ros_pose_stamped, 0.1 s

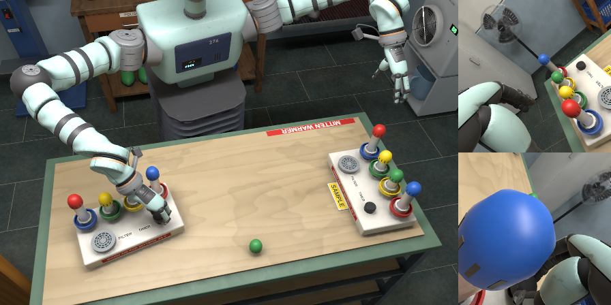R 579 -299 938, 0 0 -100, 83 56 0, 21, tips 14 22 104, 21 55 105, 6 56 105. L 553 361 1112, 0 0 -100, -100 0 0, 81, tips 13 10 103, 18 -89 104, 3 -90 105. Base. Camera 1092 -322 1806, -57 24 -79, 39 92 0
right_pose: {position: {x: 0.5785, y: -0.2985, z: 0.9384}, orientation: {x: 0.472, y: 0.882, z: 0.002, w: 0.001}}
right_gripper: {position: 0.0206}
right_thumb: {thumb_x: 0.0137, thumb_y: 0.0221, thumb_z: 0.1044}
right_index: {index_x: 0.0208, index_y: 0.0548, index_z: 0.1055}
right_middle: {middle_x: 0.0055, middle_y: 0.0558, middle_z: 0.1052}
left_pose: {position: {x: 0.5533, y: 0.3606, z: 1.1120}, orientation: {x: 0.707, y: -0.707, z: -0.001, w: 0.000}}
left_gripper: {position: 0.0806}
left_thumb: {thumb_x: 0.0127, thumb_y: 0.0103, thumb_z: 0.1033}
left_index: {index_x: 0.0178, index_y: -0.0890, index_z: 0.1043}
left_middle: {middle_x: 0.0034, middle_y: -0.0895, middle_z: 0.1053}
base: {forward: 0.0000, left: 0.0000, turn_left: 0.000}

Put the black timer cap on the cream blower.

right_pose: {position: {x: 0.5775, y: -0.2987, z: 0.9298}, orientation: {x: 0.471, y: 0.882, z: 0.002, w: 0.001}}
right_gripper: {position: 0.0057}
right_thumb: {thumb_x: 0.0157, thumb_y: 0.0392, thumb_z: 0.0993}
right_index: {index_x: 0.0191, index_y: 0.0457, index_z: 0.1027}
right_middle: {middle_x: 0.0051, middle_y: 0.0490, middle_z: 0.1028}
left_pose: {position: {x: 0.5532, y: 0.3605, z: 1.1121}, orientation: {x: 0.707, y: -0.707, z: 0.000, w: 0.000}}
base: {forward: 0.0001, left: -0.0001, turn_left: 0.000}
